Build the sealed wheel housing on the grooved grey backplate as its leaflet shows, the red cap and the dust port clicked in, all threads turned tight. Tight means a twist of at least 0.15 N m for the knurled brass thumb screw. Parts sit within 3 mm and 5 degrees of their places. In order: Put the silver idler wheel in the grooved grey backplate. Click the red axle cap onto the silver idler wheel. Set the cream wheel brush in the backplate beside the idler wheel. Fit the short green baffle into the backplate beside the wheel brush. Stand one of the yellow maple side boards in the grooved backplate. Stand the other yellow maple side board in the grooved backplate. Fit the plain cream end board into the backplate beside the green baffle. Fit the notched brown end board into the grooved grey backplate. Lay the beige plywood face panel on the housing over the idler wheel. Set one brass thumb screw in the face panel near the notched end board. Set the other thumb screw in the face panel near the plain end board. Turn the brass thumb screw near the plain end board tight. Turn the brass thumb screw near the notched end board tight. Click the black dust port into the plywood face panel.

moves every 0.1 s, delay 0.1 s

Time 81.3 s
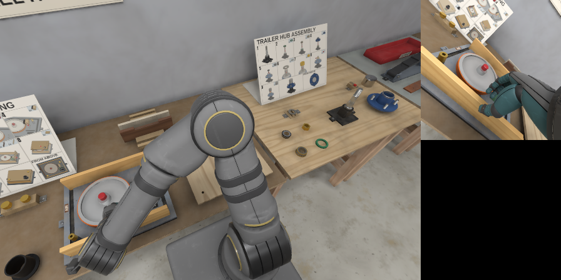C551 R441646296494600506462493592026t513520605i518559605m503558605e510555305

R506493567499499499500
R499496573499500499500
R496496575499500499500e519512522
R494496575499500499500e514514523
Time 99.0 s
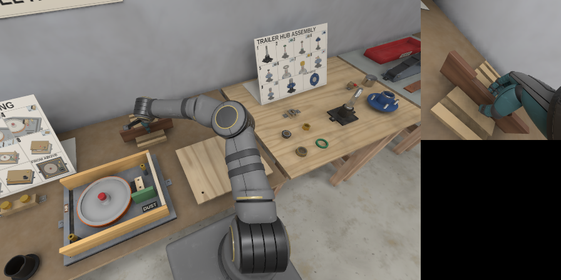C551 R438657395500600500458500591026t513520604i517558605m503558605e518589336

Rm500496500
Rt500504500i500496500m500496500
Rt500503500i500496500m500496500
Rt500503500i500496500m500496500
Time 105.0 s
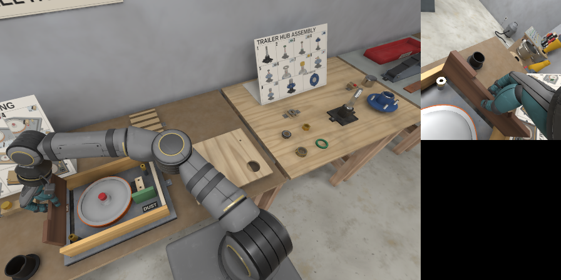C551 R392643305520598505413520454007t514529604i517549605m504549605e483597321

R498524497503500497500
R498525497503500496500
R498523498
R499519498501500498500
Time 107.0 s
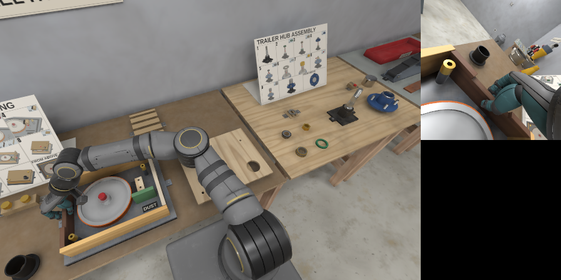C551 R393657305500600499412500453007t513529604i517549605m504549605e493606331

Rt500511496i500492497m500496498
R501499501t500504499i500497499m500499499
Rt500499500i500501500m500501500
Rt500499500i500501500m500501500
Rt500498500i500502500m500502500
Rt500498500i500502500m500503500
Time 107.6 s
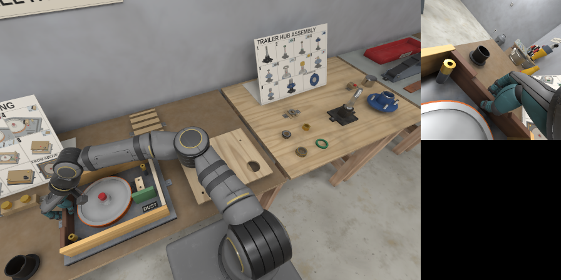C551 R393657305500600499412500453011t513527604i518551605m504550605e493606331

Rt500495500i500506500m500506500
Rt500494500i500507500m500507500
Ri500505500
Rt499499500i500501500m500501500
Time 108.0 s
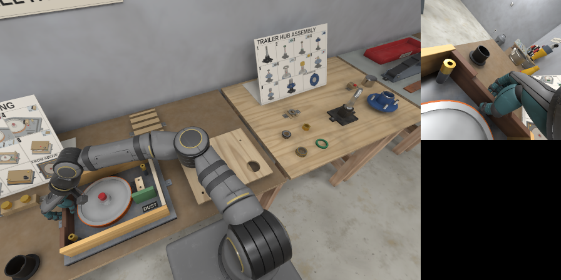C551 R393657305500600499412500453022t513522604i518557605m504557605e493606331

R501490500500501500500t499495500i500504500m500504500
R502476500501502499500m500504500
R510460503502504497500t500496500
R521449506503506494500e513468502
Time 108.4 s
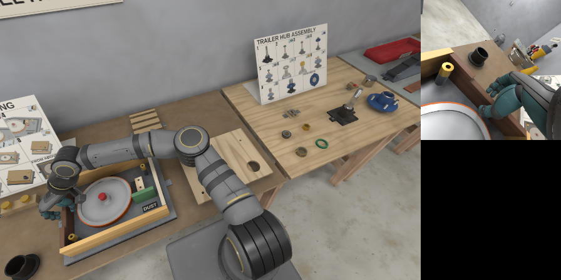C551 R394654305501600499411500454030t512518604i518561605m503561605e493605331

R536449511504508492500
R550456514504509491500
R562469517504509490500
R569482520503508490500e555475512
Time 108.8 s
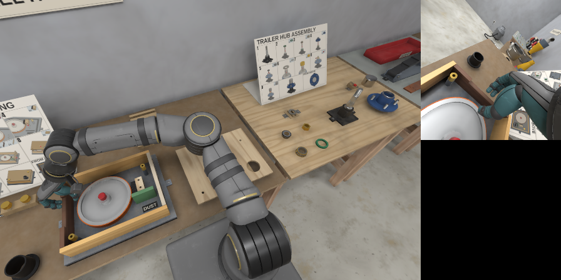C551 R404639308508600503408509462032t513517604i518562605m503562605e499594332

R572492521503508491500e559482511
R573499522502507491500e561488509
R574503521503507492500e563491505
R574505521502507492500
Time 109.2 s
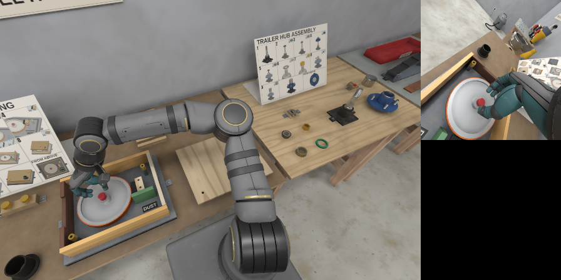C551 R426636315517598505406518470032t513517604i518562605m503562605e516587336

R574506521502507492500
R573506522501507492500
R573507522501506492500e562500488
R573507522501506491500e561503484
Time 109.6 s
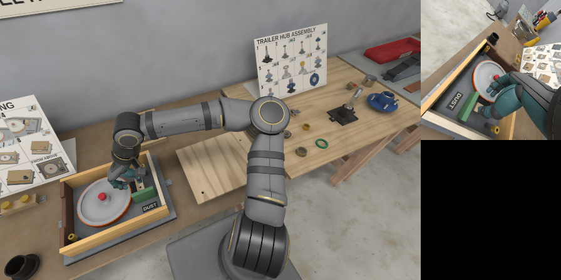C551 R449638322525597506406526478032t513517604i518562605m503562605e536585335

R573506521501506492500e560506480
R573506521501507491500e559505475
R573506521501507492500e556507471
R573507522501507492500e553508467
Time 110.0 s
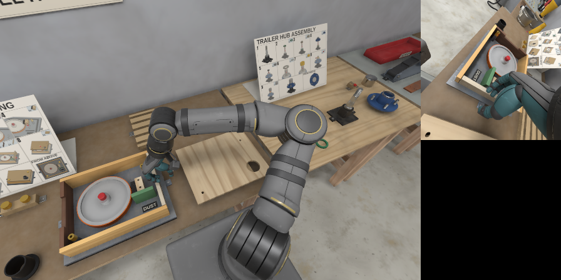C551 R471640328534594505407534485032t513517604i518562605m503562605e555586330

R573507522501507492500e550509464
R573506522501507492500e546509461
R573506522501506491500e541508460
R573506522501506491500e536508459
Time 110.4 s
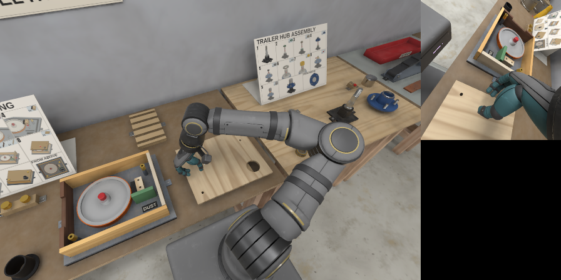C551 R494642335542591503409542492032t513517604i518562605m503562605e571589319

R573507522500506491500e532508459
R573507522500507492500e528508459
R573508522500507492500e523506461
R573509522500507492500e518505464
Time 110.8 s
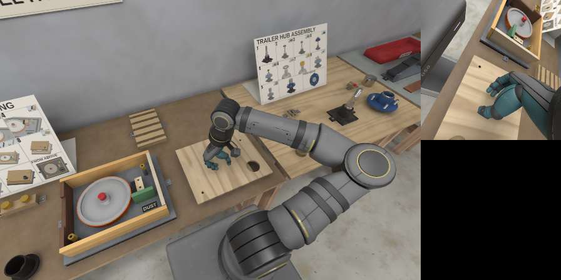C551 R516644341549587500413549499032t513517604i518562605m503562605e582591307

R572512522500507491500e514504469
R570516522500507491500e511505474
R561520519500507491500
R548525515499506492500
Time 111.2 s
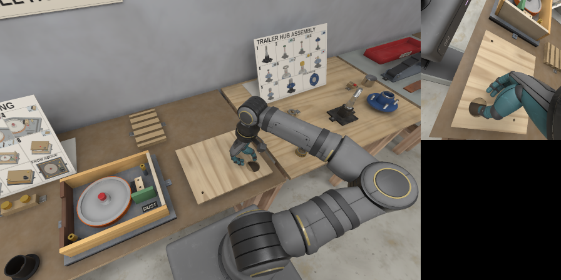C551 R538647348556582496418557505032t513517604i518562605m503562605e587593296

R532522510499504494500
R517515506
hold
hold
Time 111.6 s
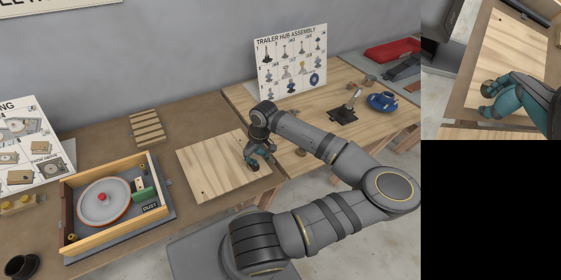C551 R549653351561579493422561508032t513517604i518562605m503562605e588594294

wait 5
R499501500
R498501500
hold
hold
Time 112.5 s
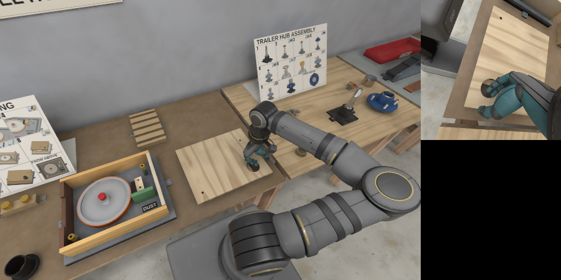C551 R549654351561579493422562508032t513517604i518562605m503562605e588594294

hold
R500501501
R502508501
R504516501
R507519500
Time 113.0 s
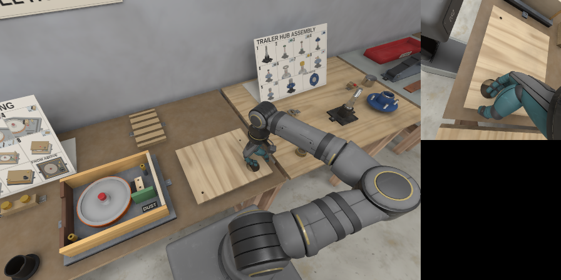C551 R549654351561579493422562508032t513517604i518562605m503562605e588594294

R509519500e504510496
R510514500
R510512500
R509510500500500498500
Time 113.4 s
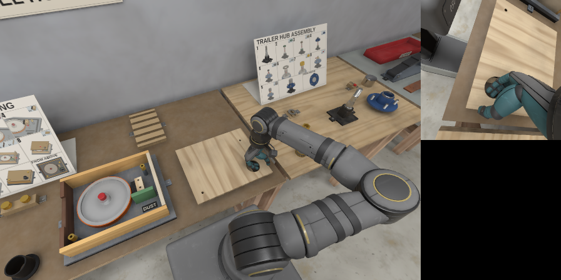C551 R551660351561579493422562508032t513517604i518562605m503562605e589597293

R509510500500500495500
R510508501499500489500
R509505501498500485500
R507503501499500487500
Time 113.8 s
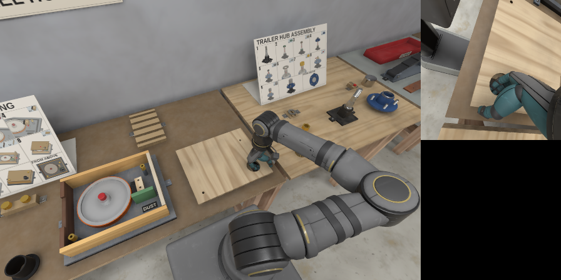C551 R554663351564576493424565508032t513517604i518562605m503561605e589597293

hold
R501500500500500496500
hold
hold
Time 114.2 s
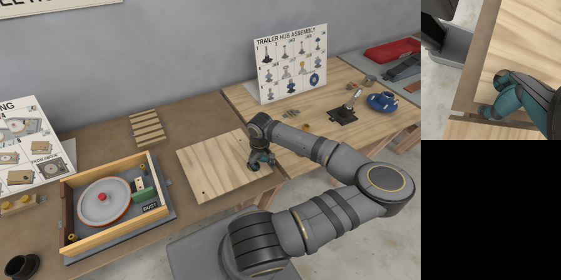C551 R556664351572569492432573508032t513517604i518562605m503561605e588594296

Rm500501501
Rt500503500i500497500m500498500
Rt500505500i500494500m500495500
Rm500495500
Rt500504500i500494500m500495500
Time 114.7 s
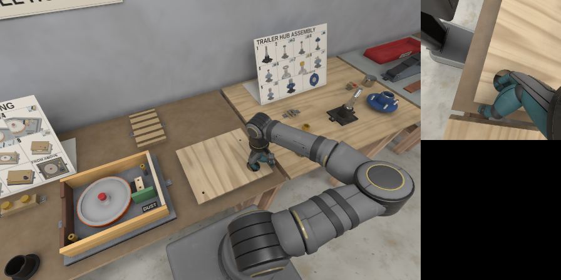C551 R556664351573568492432573508027t513519604i518559606m503559605e587594297

Rt500504500m500495500
Rt500504500i500499500
Ri500496499m500499500
Rt501514495i499488496m500496498
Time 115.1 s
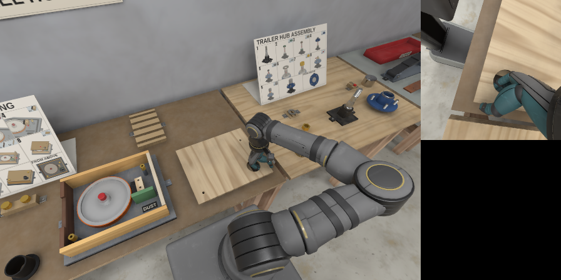C551 R556664351573568492433573508017t513524604i518555606m503553605e587594297

Rt503524490i499481493m500493497
Rt502516494i499487496m500495498
R500499501t501508497i500491497m500498498
Rt501507498m500498499
Rt501506498i500493498
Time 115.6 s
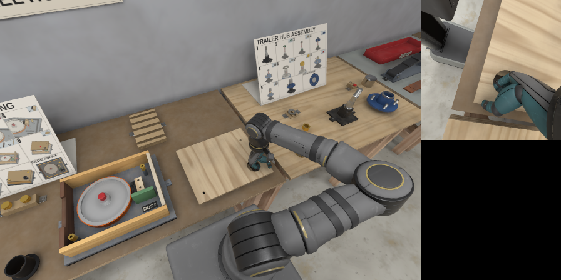C551 R556664351573567492433574508010t513529603i518551605m503552604e587594297

Rt501506498m500499499
R500499500500500502500t501505498i500494498
R500496500500500505500
R500492500501500509500t501508498i499492497m500498499
R500485500501500511500t501512496i499489496m501496499e507506482
R500479500501500511500t501515494i499487495m501495498e506504482
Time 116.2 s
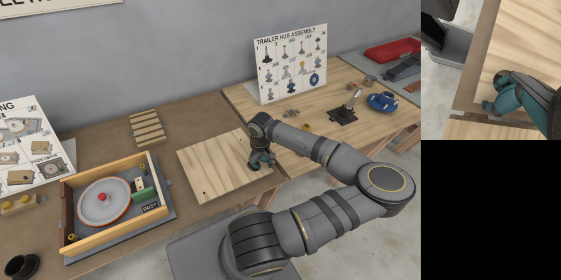C551 R557663351571570492430571508011t513528603i518552605m503552604e588594295

R500474500501500510500e504503485
R500473500501500508500t503518493i499484493m500492496
R500478500t505522491i499480492m500489495
Rt506527488i499477490m500486494
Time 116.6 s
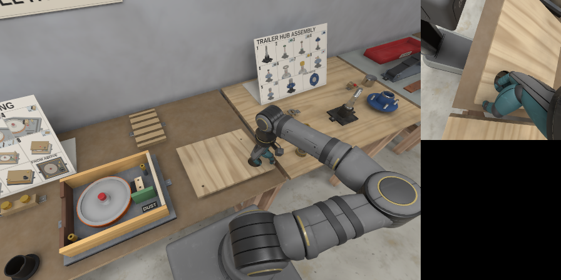C551 R556656351564577493424564508011t511529602i517552604m504554605e589594291

Rt507527487
Rt506525488i501480491m500487494
Rt505521491i499485494m499490495
Rt506517493i500488495m499491495
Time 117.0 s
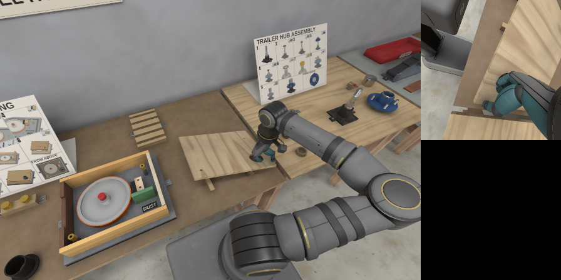C551 R557653351563577493423563509009t510530602i517549604m505554606e589594290

Rt507513495i501490496m500492496
Rt505510497i499492497m500493496
Rt505508498i499493498m499493497
Rt506511497i499490497m499490495
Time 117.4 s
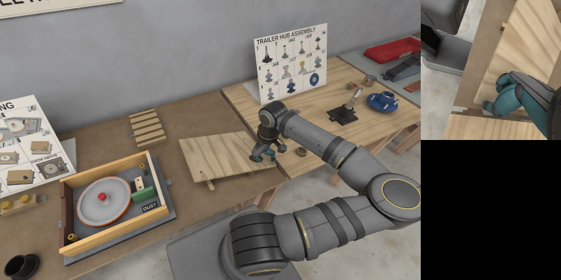C551 R557653351563577493423563508011t511529602i518551604m504555606e589594290

Rt506515495i500486495m500489495
Rt506519493i500483494m500488494
R499500501t506524490i499480492m500486493
R499504501500500501500
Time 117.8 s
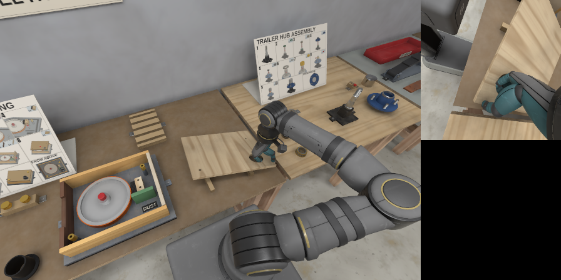C551 R557653351563577493423563508012t512529602i518551604m504555606e589594290

R499510501500500500500t507523490i500482492
R499514500500500498500t508521491i503483493m501488494
R499517500500500497500t506518493i503485494m501490494
R498516500500500496500t504515495i501488496m500491495
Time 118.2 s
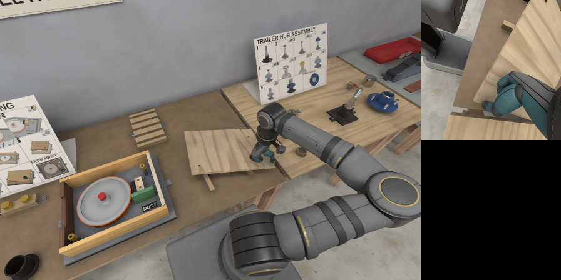C551 R557656351564576492424565508010t513529603i516550604m504553605e589594291

R498515500500500495500t503513495i499490496
R499513500500500495500t503512496m499492496e498503509
R499511501500500494500
R499508501t502513496i499487496
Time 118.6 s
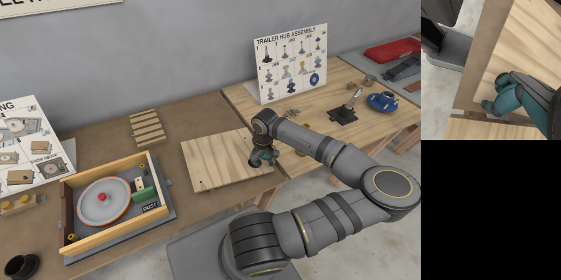C551 R556661351569572492429570508011t514529603i518552605m503552604e588593294

Rt502516494i499486495
R499501500500500501500t502517493m501493496
Rt501516494m501493497
hold
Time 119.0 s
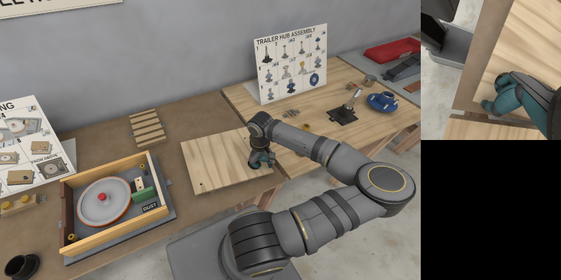C551 R556663351572569492432573508009t515529603i517551604m503551604e588594296

Rt501515495i500488495
Rt501514495m500494497
Rt501512496i499490496
Rt500511496m500495497
Ri499490497
Rt500512496
Rt501515495i500487495m501493497
R500500501500500500500t501512496i500489496m501494498
Rt500504499i500496499m500498499
Rt500499500i500501500m499501500
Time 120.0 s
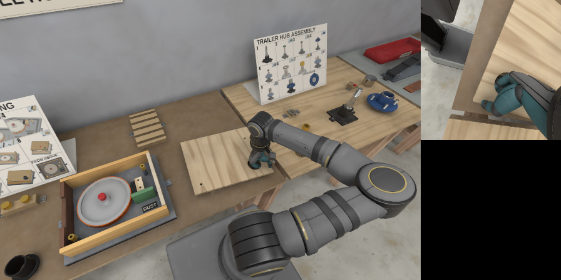C551 R556663351572569492431572508010t514529603i517551604m503552604e588594296

Rt500499500i500501500m499502500
Rt500498500i500501500m500502500
Rt500497500i500501500m500502500
Rt500493501i500506500m500506500
Rt499491501i500508500m500507500
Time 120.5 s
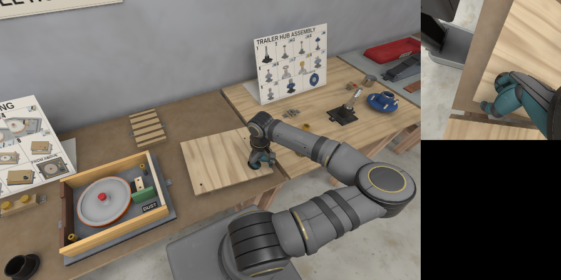C551 R557663351572569492431572508017t514526603i517555605m503555604e588594296

Rt499493501i500508500m501506501
hold
Rt499498501i500501500
R500500500500502500500i500499500
R501501501500505500500t500499500i500498500
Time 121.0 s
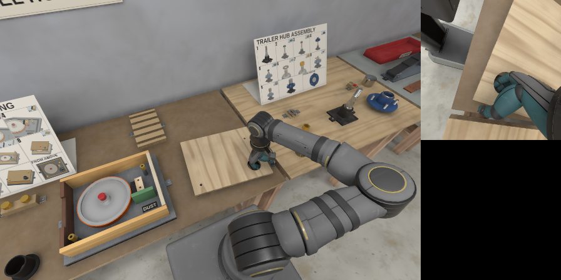C551 R556663351572569492431572508033t513518604i517564605m503562605e588594296

R502502501500509499500
R502502502499512499500
R502502502499512499500
R502501502499511499500
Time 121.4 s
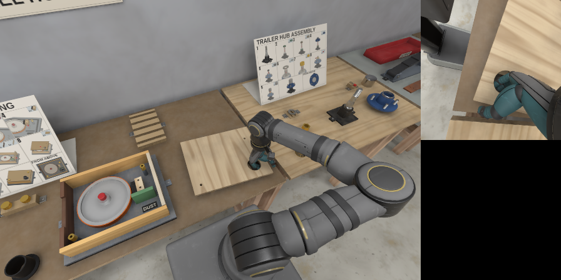C551 R557663351571569487432572513033t513517604i517562605m503562605e587594296

R502501501500507499500
hold
hold
hold
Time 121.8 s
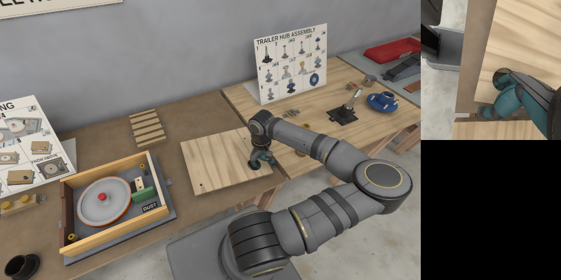C551 R557664351570568480434573519033t513517604i517562605m504562605e587594297

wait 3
Rt500505500i500496500m500495500
Rt500509500
Rt500504500i500495500m500495500
Rt500503500i500496500m500495500
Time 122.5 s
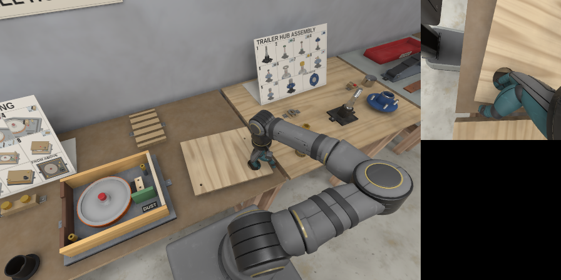C551 R558664351570568479434573519025t513521604i517559605m504558605e587594297

Rt500503500i500495500m500496500
Rt500504499i500497499m500499499
Rt501517494i500489496m500496498
Rt503530486i499480492m500492496
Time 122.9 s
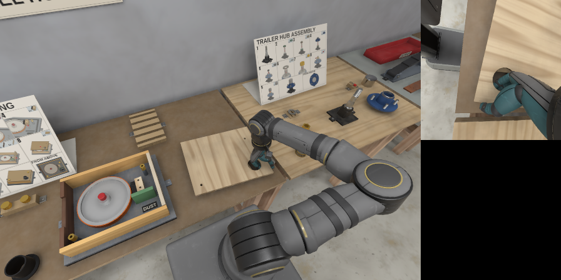C551 R558664351570568479435573519017t513525604i517555605m504554605e587594297

Rm500492496
Rt504523489i500481493m500491496
Rt504523489
Rt504522490i500482494
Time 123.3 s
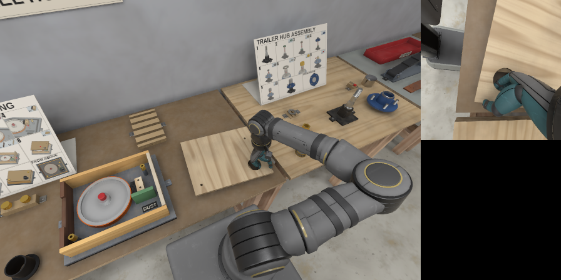C551 R558664351571568479435574519008t512531602i517552604m503552604e587594298

Ri497483494m501492497
Rt503521490i497485494
Rt503517493i498488495m500495498
Rt503512496i499491497m500496499
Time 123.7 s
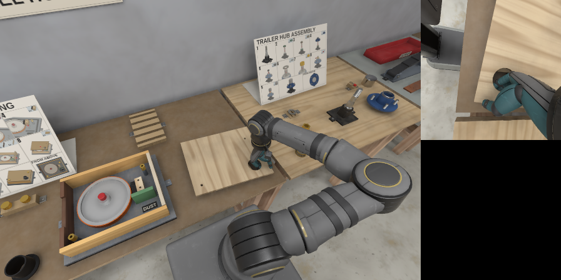C551 R558664351571567479435574519009t512531602i518552604m503552604e587593298

R499497501501500503500t502508498i499493498m500497499
R500494501502500507500t502507498i500494498
R500488500503500511500t502506499i500495499m500498499e508507481
R501481500503500512500t503506498i500494498e508505478
R500476500503500511500t503511496i499490497m500495497e507503479
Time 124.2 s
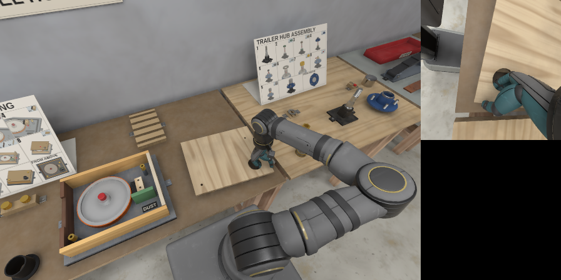C551 R558662351567572481431570520012t512529603i518554605m503553605e588594296

R500473500503500509500t504515495i499487496m500493497e504500483
R499475500t504520492i499482494m501490496
Rt504527487i499477490m501488495
hold
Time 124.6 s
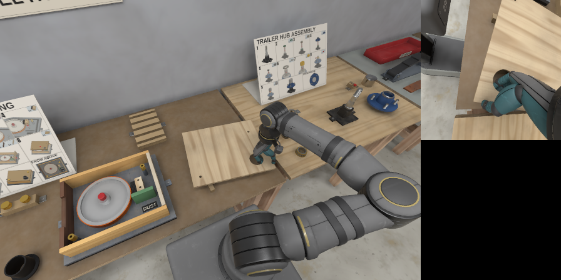C551 R558655351561577482426564521011t514529603i518554605m504553604e589594290

R500496501t504525487i499480491
Rt504524489i499483493m500490495
Rt504522490i497485494
Rt504520491i496487495
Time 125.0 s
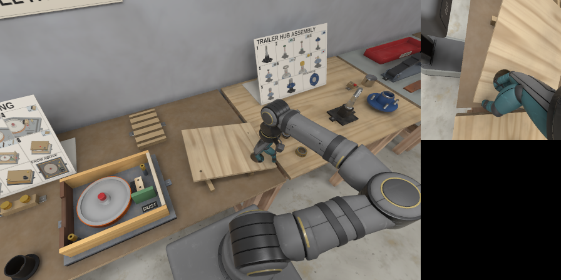C551 R558653351561577482426564521010t513530603i520551604m504553605e589593290

Rt504518493i498488496m500491496
Rt504516493i500488496
Rt504516494i500488496m500492496
R499499500501500503500t503515495
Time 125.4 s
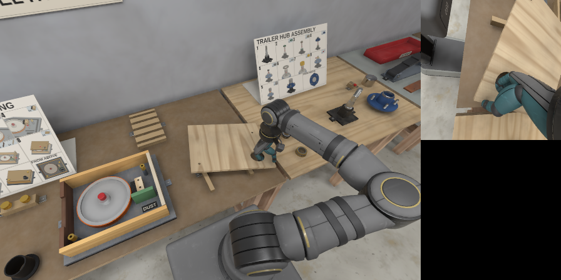C551 R558653351561577482426564521011t513529603i517553604m504554605e589593290

Rt503517493i500486495m500490495
Rt504520492i500485495m500489495
R499499501501500503500i500484495
Rt504521491i499484494m500488494
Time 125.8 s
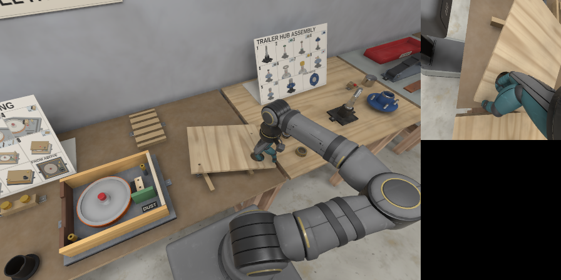C551 R558653351560578482425563521012t513529602i518553604m504554605e589593290

hold
Rt504520492i499485494
R499500500501499502500
R500501500501498502500t504519492i499486495
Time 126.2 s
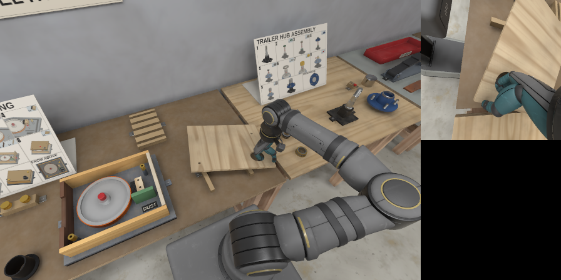C551 R558653351560578482425562522011t513529603i518552604m504554605e589594290

R500502500501496502500
R500502500501494502500
R500503500501492502500
R500503500501491501500t504518493i500487495
